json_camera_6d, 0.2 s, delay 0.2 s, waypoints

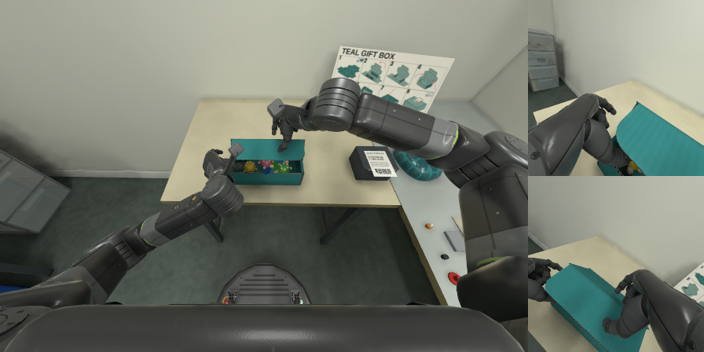R 40 -106 516, -25 54 81, -23 -84 49, 34, tips 15 14 124, 15 81 125, 6 43 74, -10 40 66, -22 39 59. L -111 -59 577, 33 -22 92, 87 45 -20, 50, tips 16 -1 124, 15 -88 126, 7 -44 74, -10 -40 66, -22 -39 59. Base. Head 0 52. Camera 556, 0 -57 -82
{"right": {"position": [0.040, -0.106, 0.516], "rotation": [-0.941, 0.066, -0.331, -0.230, -0.842, 0.488], "gripper": 0.034, "thumb": [0.015, 0.014, 0.124], "index": [0.015, 0.081, 0.125], "middle": [0.006, 0.043, 0.074], "ring": [-0.010, 0.040, 0.066], "little": [-0.022, 0.039, 0.059]}, "left": {"position": [-0.111, -0.059, 0.577], "rotation": [0.370, -0.863, -0.343, 0.870, 0.452, -0.198], "gripper": 0.050, "thumb": [0.016, -0.001, 0.124], "index": [0.015, -0.088, 0.126], "middle": [0.007, -0.044, 0.074], "ring": [-0.010, -0.040, 0.066], "little": [-0.022, -0.039, 0.059]}, "base": [0.000, 0.000, 0.000], "head": [0.002, 0.908]}

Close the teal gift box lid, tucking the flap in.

{"right": {"position": [0.040, -0.106, 0.516], "rotation": [-0.941, 0.069, -0.332, -0.233, -0.843, 0.485], "gripper": 0.034, "thumb": [0.016, 0.014, 0.125], "index": [0.015, 0.081, 0.125], "middle": [0.006, 0.044, 0.074], "ring": [-0.010, 0.040, 0.065], "little": [-0.021, 0.039, 0.059]}, "left": {"position": [-0.131, -0.039, 0.560], "rotation": [0.370, -0.864, -0.341, 0.871, 0.450, -0.196], "gripper": 0.072, "thumb": [0.015, 0.012, 0.123], "index": [0.015, -0.106, 0.124], "middle": [0.007, -0.044, 0.073], "ring": [-0.010, -0.040, 0.066], "little": [-0.021, -0.039, 0.059]}, "base": [0.000, 0.000, 0.000], "head": [0.003, 0.905]}
